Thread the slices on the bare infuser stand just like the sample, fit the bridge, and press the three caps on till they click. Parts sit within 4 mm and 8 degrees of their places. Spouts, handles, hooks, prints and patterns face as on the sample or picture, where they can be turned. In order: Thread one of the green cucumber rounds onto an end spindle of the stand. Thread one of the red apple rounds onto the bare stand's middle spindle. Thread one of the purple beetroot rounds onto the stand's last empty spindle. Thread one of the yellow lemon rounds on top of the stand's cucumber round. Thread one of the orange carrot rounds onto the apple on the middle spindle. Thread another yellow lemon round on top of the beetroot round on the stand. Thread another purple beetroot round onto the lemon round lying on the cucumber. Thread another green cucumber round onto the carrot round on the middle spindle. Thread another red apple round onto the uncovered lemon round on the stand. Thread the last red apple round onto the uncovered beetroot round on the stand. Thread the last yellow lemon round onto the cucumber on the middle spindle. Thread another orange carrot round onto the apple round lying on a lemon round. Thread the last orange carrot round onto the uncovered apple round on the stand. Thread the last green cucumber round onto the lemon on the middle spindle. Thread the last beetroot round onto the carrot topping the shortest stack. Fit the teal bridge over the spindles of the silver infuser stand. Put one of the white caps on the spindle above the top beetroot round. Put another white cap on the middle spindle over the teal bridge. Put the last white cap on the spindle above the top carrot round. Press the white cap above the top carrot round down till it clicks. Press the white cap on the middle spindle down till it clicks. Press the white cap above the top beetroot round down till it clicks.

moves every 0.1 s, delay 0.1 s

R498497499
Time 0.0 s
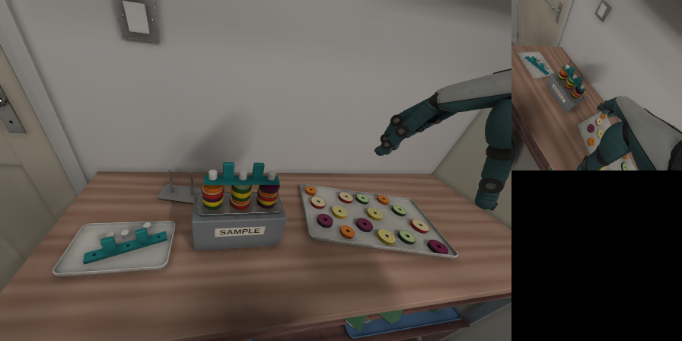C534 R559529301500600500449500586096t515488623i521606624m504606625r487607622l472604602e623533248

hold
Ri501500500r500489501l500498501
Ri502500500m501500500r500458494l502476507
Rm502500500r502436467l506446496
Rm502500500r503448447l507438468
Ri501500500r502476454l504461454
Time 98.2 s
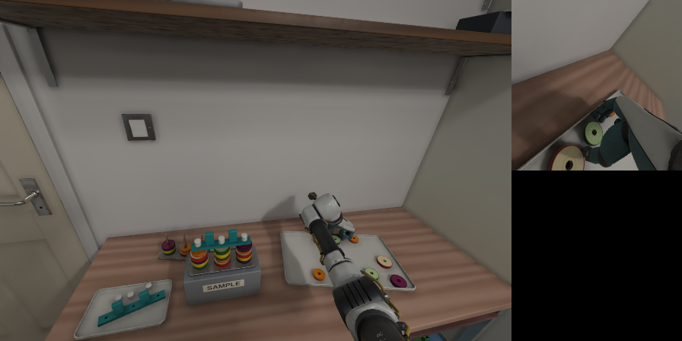C526 R588650402499600500592501539052t515513625i524580625m506581625r490541566l478539560e560609311

hold
R500498498t500505500i500495500m501495500
R500499499
Rt500505500i500495500m500495500
Rt500505500i500495500m500495500
R499498498i500495500m500495500
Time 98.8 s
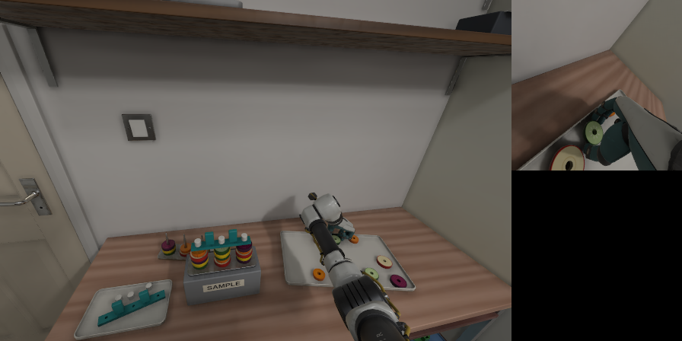C526 R588651402499600500592501539043t515518625i524575625m507576625r490541566l478539560e560609311

R499497498t500501500i500495500m500495500
R500490498t500503499i499499500m500499500
R498480498t500508498i499498499m500498499r500500498l501500498
R491467498500498500500t501514497i499497499m500497498r500500497
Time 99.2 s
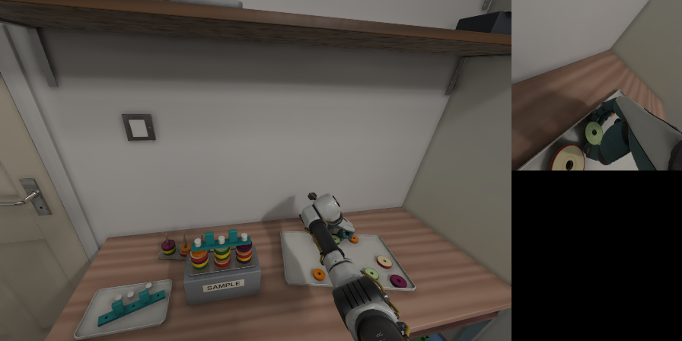C526 R588650402499600500592501539039t515518625i524572626m506572626r490541566l478539560e560609311

R479459497500496500500t501512498m500496498l501501497
R463460496500492500500i499494499m500494498r500500497
R450465494500489500500r500500497l501500497
R442471491500487500500l500500498
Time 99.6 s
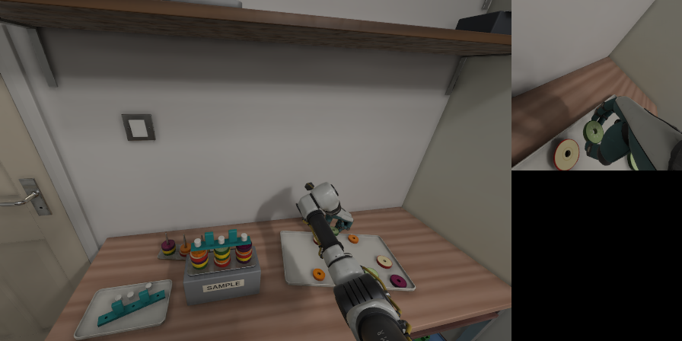C526 R583639402500600500591500542037t515521624i524573625m506573625r490541563l479539557e560608312

R441472490500487500500i500494499r500500497l500500498
R441475488500487500500l500500498
R441475488500486500500
R441477487500486500500t500510498r500501497l500501498
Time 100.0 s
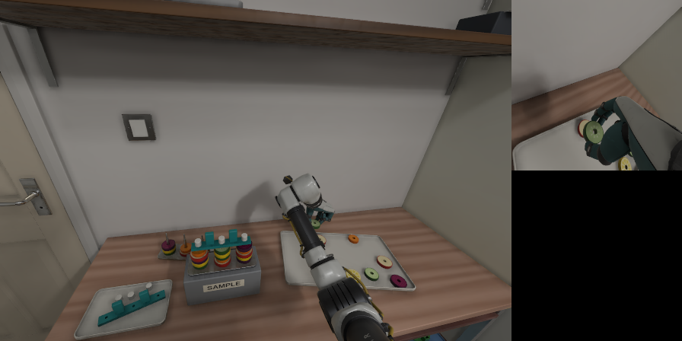C526 R559627398500600500582500558036t515521624i524572625m507572625r490540560l479540554e551612311

R440477487500486501500
R440479487500486501500
R439480487500486501500
R439483487500487500500r499501499l500501499
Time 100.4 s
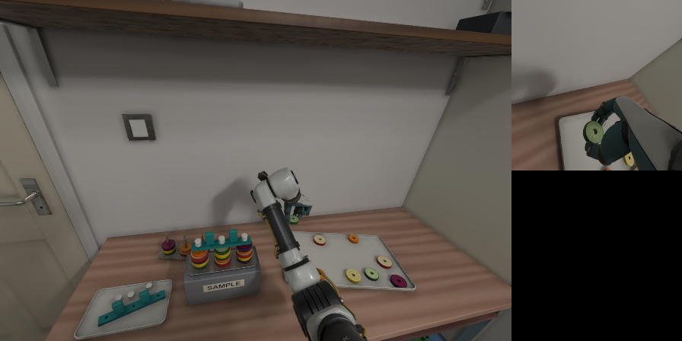C526 R539620394500600500571500570036t515521624i524572625m507572625r490541557l479541552e536614311

R438485487500487500500
R437488488500487500500
R437491489500487500500
R436495491500488500500
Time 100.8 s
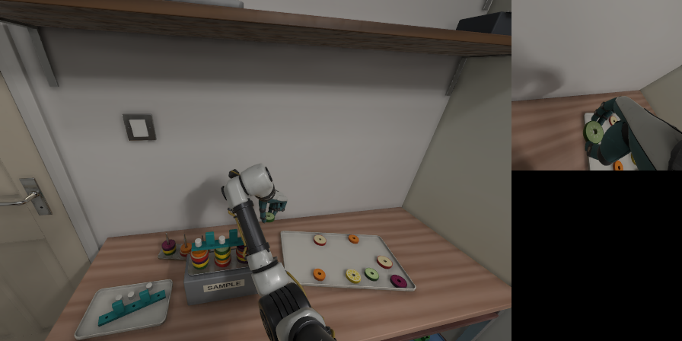C526 R516614390500600500558500582036t515521624i524572625m507572625r490542556l478542551e518613308

R436499492500489500500
R436503494500489501500
R437507495500489501500
R438510496500489500500
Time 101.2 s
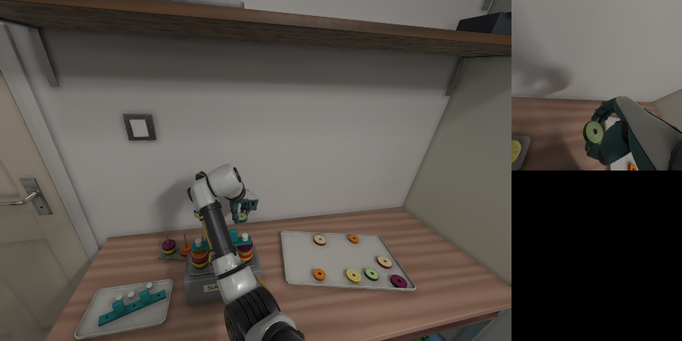C526 R489614387500600500543500590036t515521624i524572625m507572625r490542556l478542551e502610303

R437512496500489500500
R438513496501489500500
R439513495501488501500
R442513494500488501500
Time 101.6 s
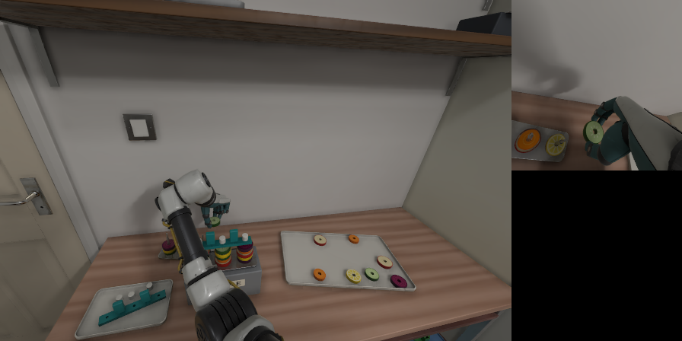C526 R466619386501600499529500596036t515521624i524572625m507572625r490542556l478542551e491605298

R448511493500489501500
R462509492500492501500
R475507492501494501500
R488503494
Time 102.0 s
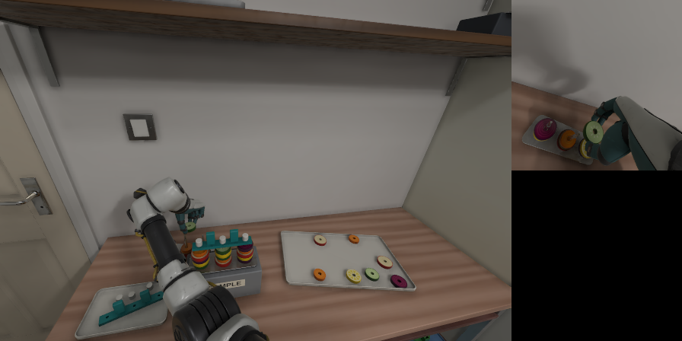C526 R448623384500600499517501599036t515521624i524572625m507572625r490542556l478542551e484599295

hold
hold
hold
Rt502510498m499495499r500501499
hold
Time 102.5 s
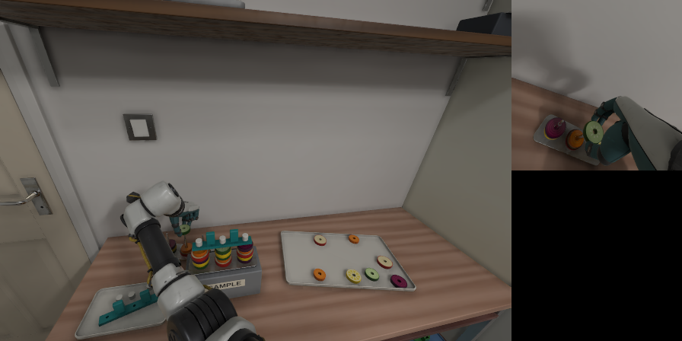C526 R443625383500600500513500599036t515521624i524572625m507572625r490542556l478542551e483599294

R500499499
hold
hold
R501498499
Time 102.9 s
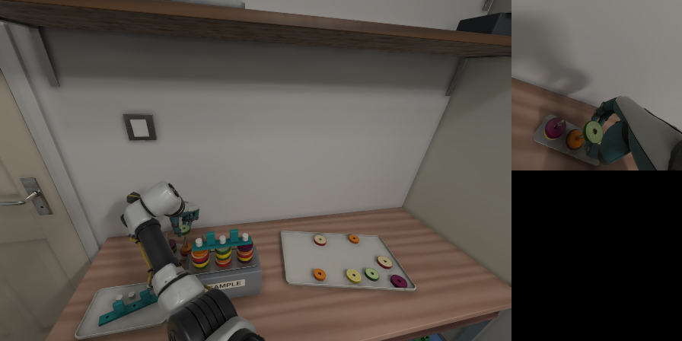C526 R443625383499600500513500599036t516521624i524572625m506572625r490543556l478542551e483599294

hold
Rt500510499
R499501498
R499507498
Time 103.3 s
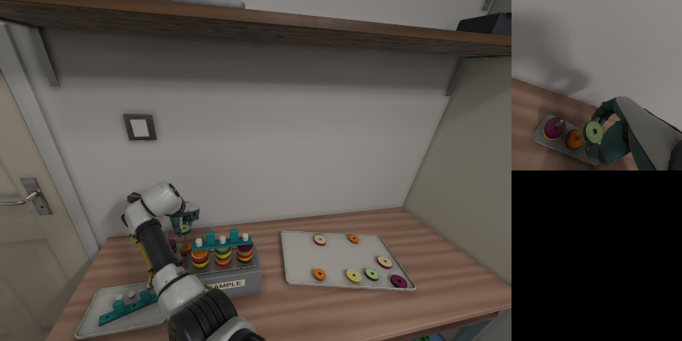C526 R443625383499600500513500599036t516521624i524572625m506572625r490543556l478542551e483599294

R500513498
R500516498
R500512498
hold
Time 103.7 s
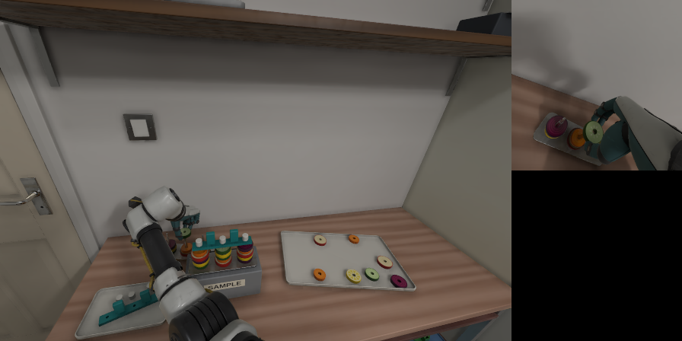C526 R443629383500600500513500599036t516521625i524572625m506572625r490543556l478542551e483601293

R500500499
hold
Rt499510498
R500499499t499513497i499494499m500495499
R500502499t500517496i499491498m500493498
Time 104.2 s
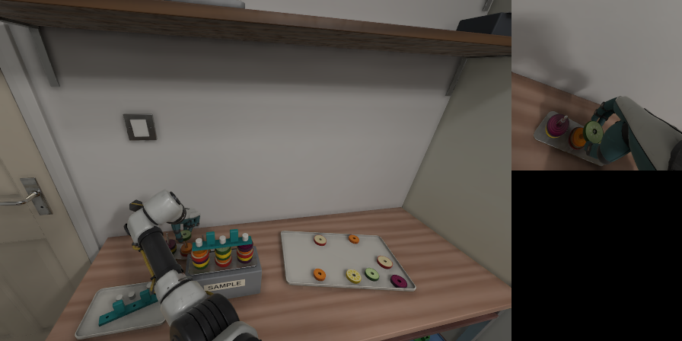C526 R443632383499600500513500599036t516521624i524572625m506572625r490543556l478542551e484602293

R499506499t501517496m500492498
R499510498t502518496i499489498m500490497
R499514498
R500520498
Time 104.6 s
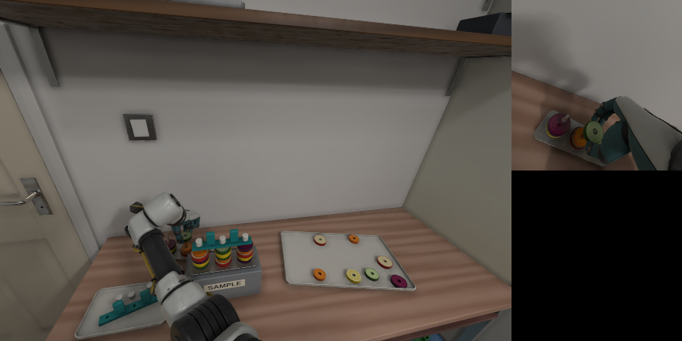C526 R443633383499600500513500599035t515522624i524572625m506572625r490543556l478542551e484602293

R500526499
R500525499
R500521498
R500512498
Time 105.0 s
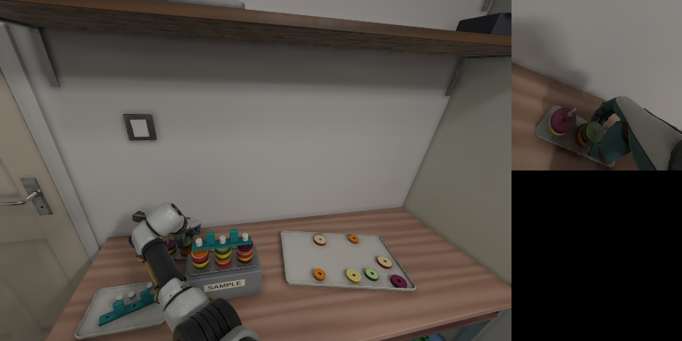C526 R443643383499600500513500599034t515522624i524571625m506571625r490543556l478542551e485604293

hold
hold
R500500498t501514497i499493499m500494499
R500497498t500505500i500498500m500498500
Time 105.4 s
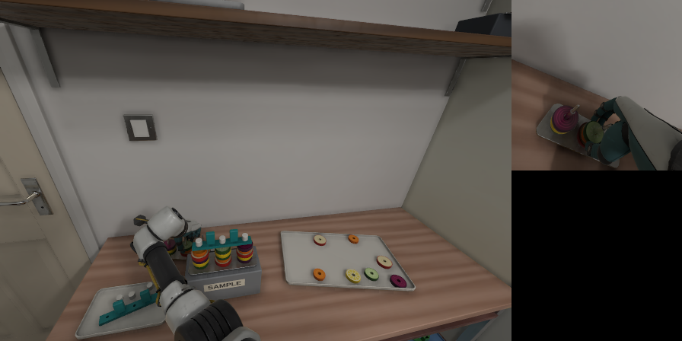C526 R443645384499600500513500599034t515522624i524570625m506571625r490543556l478542551e485605293

R500496498t500499500i500501500m500501500
R500496498t500497500i500503500m500503500
R500489498t500496500i500505500m500505500
R500480498t500490500i500512500m500511500r500498504l500498504
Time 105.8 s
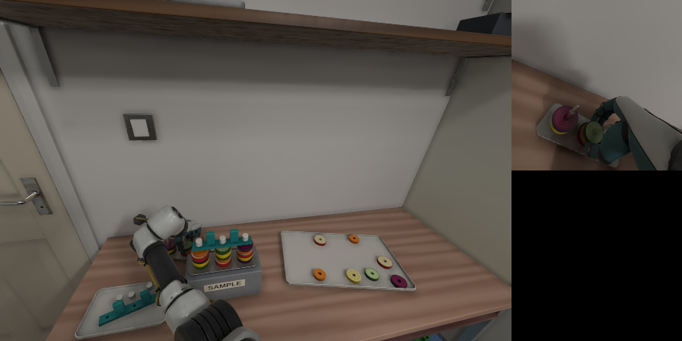C526 R443644383500600500513500599039t515519625i524573625m506573625r490543556l478542551e485605292

R499465499t500491500m500509500r500499503l500499503
R500456499t500494500i500506500r500498507l501498506
R506449500500501499500m500501500r500499504
R514449500500503499500l500500503
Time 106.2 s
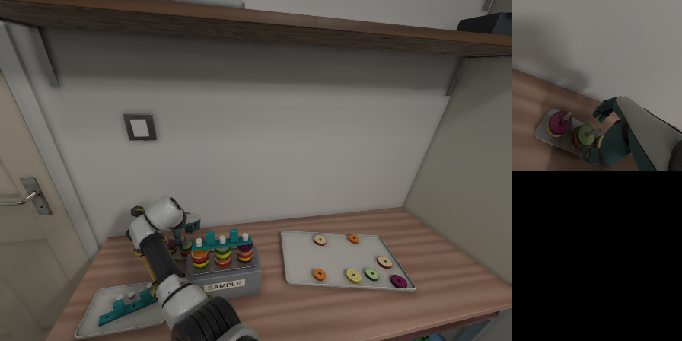C526 R443636383499600500513500599057t515511625i524583626m506583625r490541559l478540554e484602293

R531457501500506500500r500500502l500500502
R546468503500509500500t501501500r500500502
R557479504500511500500r500500502
R559483505500512500500r500500502l501500501
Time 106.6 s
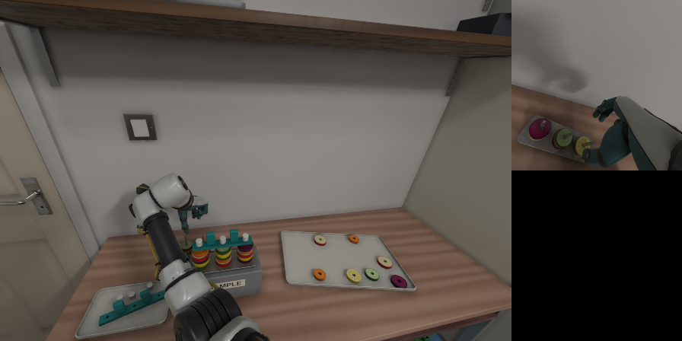C526 R453618384499600500519500598058t515510625i524583626m506583625r490540564l478539558e486601296

R560487504499512499500r500500502
R559490504499511499500
R560493505500511499500
R560496505500511500500
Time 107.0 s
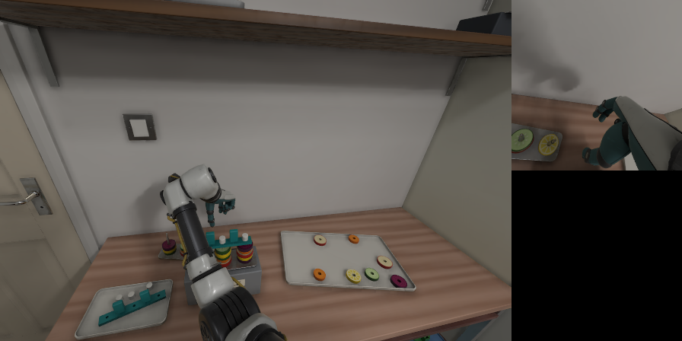C526 R476613386500600499534501594057t515511625i524583626m506583625r490540566l479539559e494606300

R561498505500511500500
R561500504500511499500
R561502504500511499500
R560504504500512499500
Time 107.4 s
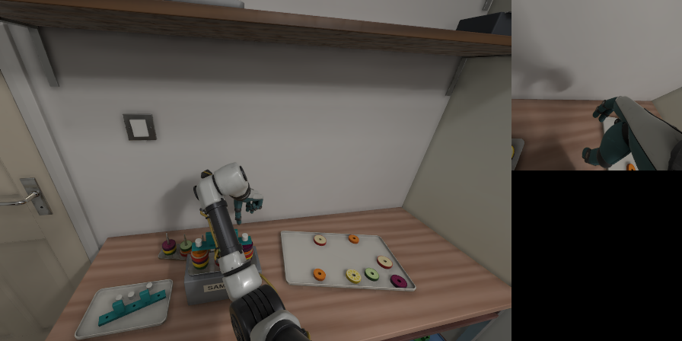C526 R496613388499600500546501589057t515511625i524583626m506583625r490540566l479539559e508611305

R559507503500512500500
R560509502500512500500
R560510501500513500500
R560511501500513499500
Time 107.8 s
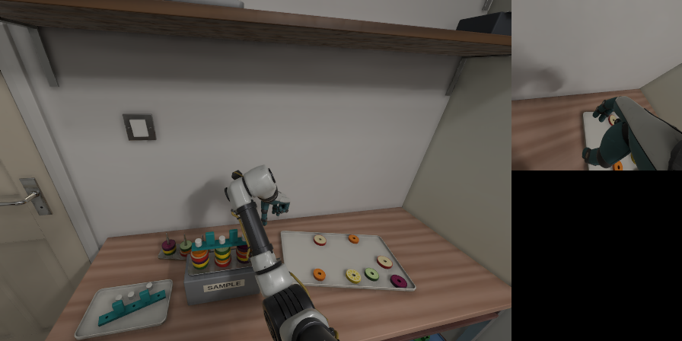C526 R522616390499600500560500580057t515511625i524583626m506583625r490540566l479539559e525615309

R559512500500513499500
R559514499500514500500
R559514497500514500500
R559514496500514500500
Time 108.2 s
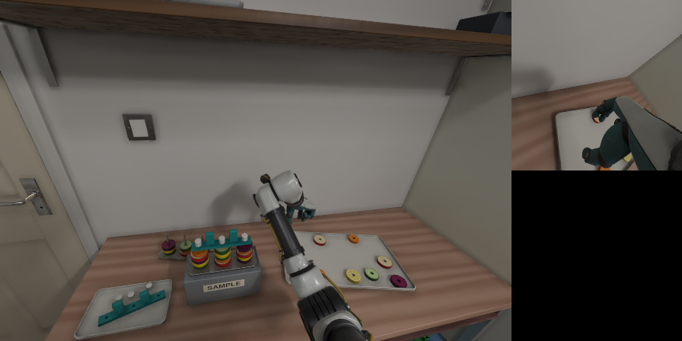C526 R544621391500600500573500568057t515511625i524583626m506583625r490540566l479539559e544616309

R559514495500514499500
R558514495500515499500
R558515494500515500500
R558515493500515500500
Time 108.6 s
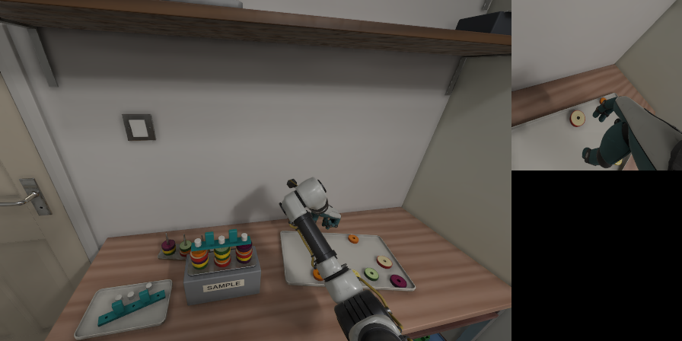C526 R564627390500600500583500555057t515511625i524583626m506583625r490540566l479539559e564614306

R559514491500515500500
R558513490500515499500
R558513489500514499500
R557513488500514499500
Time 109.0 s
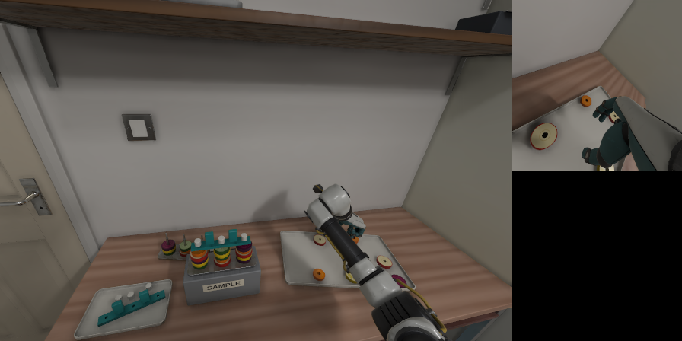C526 R586633387499600499593501538057t515511625i524583626m506583625r490540566l479539559e580608301

R557512486501514500500
R556512485501514500500
R552511484500513500500
R545512484500511500500
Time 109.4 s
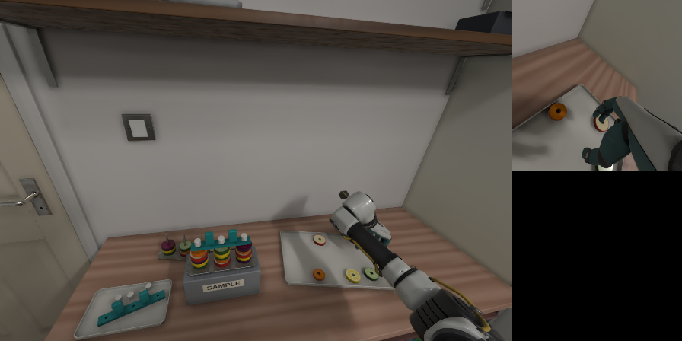C526 R610639383500600500598500518057t515511625i524583626m506583625r490540566l479539559e593599296

R532511486500508499500
R520509488500506499500
R508505492
hold
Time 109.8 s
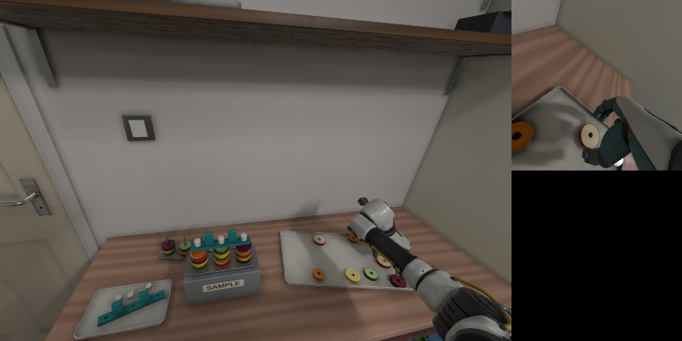C526 R624645378500600500600500506057t515511625i524583626m506583625r490540566l479539559e598594294

hold
hold
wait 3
R498497498
hold
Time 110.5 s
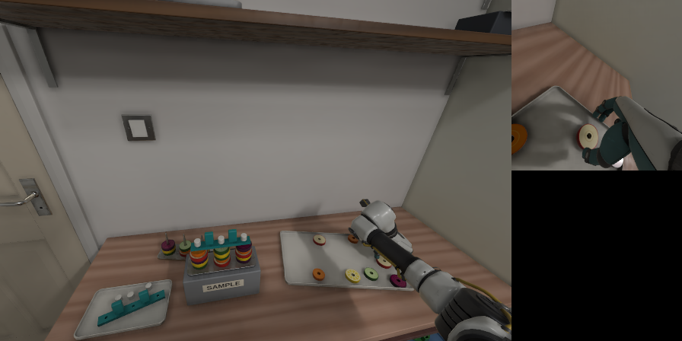C526 R625645377500600499600500505057t515511625i524583626m506583625r490540566l479539559e599594294

hold
hold
R498503497
R497508497
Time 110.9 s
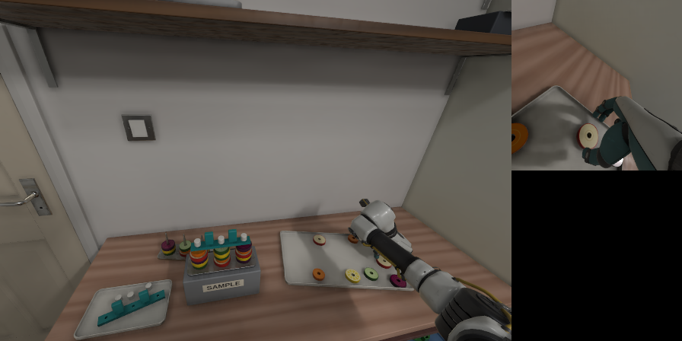C526 R624645377500600499600500505057t515511625i524583626m506583625r490540566l479539559e599594294

R497512497
R499511498
R499507498
hold
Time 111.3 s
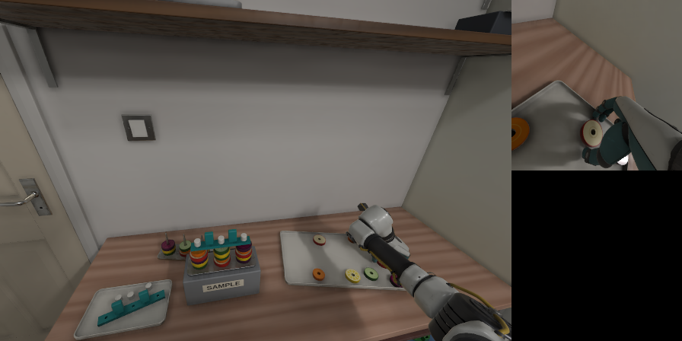C526 R624650377500600499600500505057t515511625i524583626m506583625r490540566l479539559e597597293

hold
hold
R499499498t500505500i499495500m500495500
R500500498
Ri500495500m500495500
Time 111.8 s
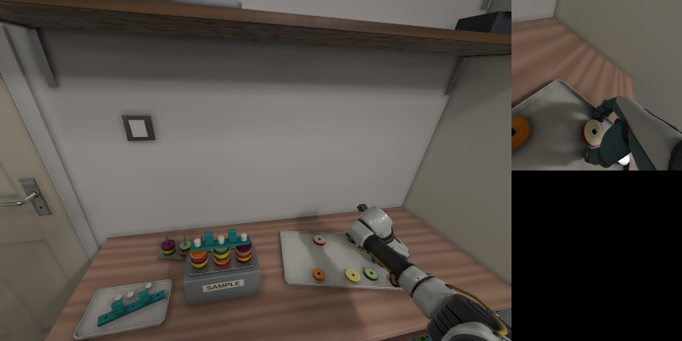C526 R624650377500600499600500505053t515513625i524581626m506581625r490540566l479539559e596598293

Rt500504500i500495500m500495500
R499499498t500504500i500495500m500495500
R499498498i500494500m500495500
R499490498t500499500i500494500m500501500
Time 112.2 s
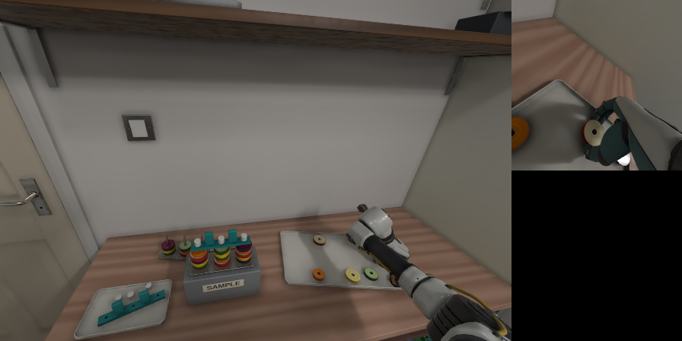C526 R624651377500600500600500505045t515516625i524577626m506576625r490540566l479539559e596598293

R497481499t500501500i500499500m500499500
R488471504500498500500t500506499i500499499m500498499r500500499
R475468508500496500500t500512498i499497499m500495499r500500497l500500498
R458473513500492500500t501514498i499495499m500494499
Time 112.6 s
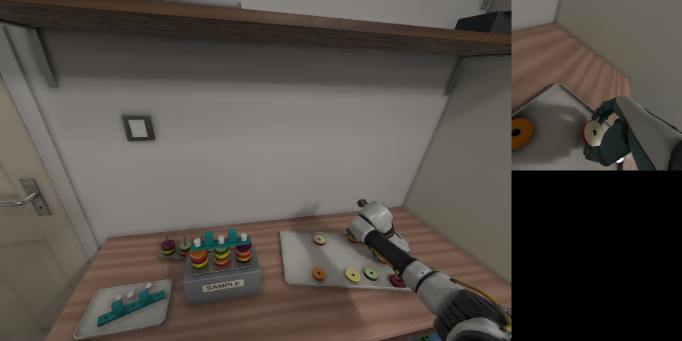C526 R621644378500600499600500506044t515516625i524575625m506575625r490540566l479539559e598595294

R446481517500490500500t501512498i499494499r500500497l501500497
R438488519500488501500i499493499m500493498r500500497
R437488519500487500500l501501498
R438486517500486500500r500500497l500500498
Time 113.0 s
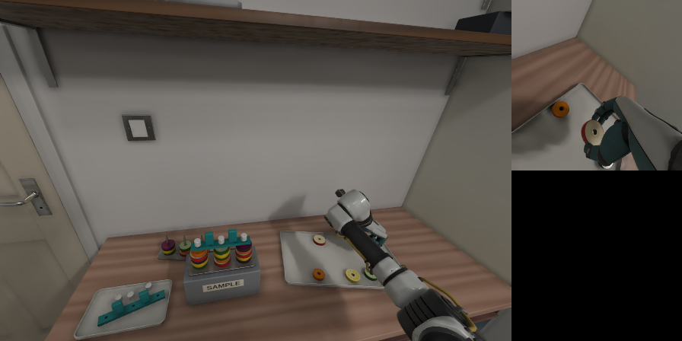C526 R602637385500600499598501519041t516518624i524574625m506574625r490540562l479539556e588603299

R439483515500485500500
R440480514501485500500i500495499r500501497l500500498
R441477513501486500500
R441475512500487500500t500511498r500501498l500501498
